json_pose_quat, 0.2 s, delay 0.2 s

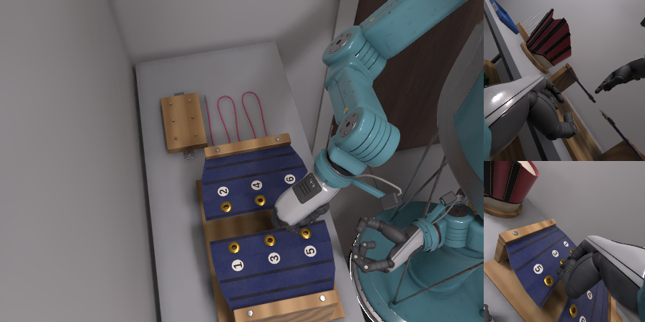R 483 27 912, 0 0 -100, 99 14 0, 0, tips 21 44 80, 17 48 124, 6 44 75. L 373 37 822, 83 -54 10, -55 -84 0, 15, tips 18 -26 107, 17 -68 107, 6 -43 75. Base. Camera 636 326 1674, -11 -51 -85, -97 25 -3
{"right": {"position": [0.483, 0.027, 0.912], "rotation": [0.002, -0.655, -0.756, 0.000], "gripper": 0.000, "thumb": [0.021, 0.044, 0.080], "index": [0.017, 0.048, 0.124], "middle": [0.006, 0.044, 0.075]}, "left": {"position": [0.373, 0.037, 0.822], "rotation": [0.211, 0.641, -0.191, 0.713], "gripper": 0.015, "thumb": [0.018, -0.026, 0.107], "index": [0.017, -0.068, 0.107], "middle": [0.006, -0.043, 0.075]}, "base": [0.000, 0.000, 0.000]}

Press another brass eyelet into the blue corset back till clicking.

{"right": {"position": [0.467, 0.028, 0.904], "rotation": [0.002, -0.655, -0.755, 0.001], "thumb": [0.021, 0.044, 0.081], "index": [0.017, 0.048, 0.125]}, "left": {"thumb": [0.018, -0.026, 0.106], "middle": [0.006, -0.044, 0.075]}}
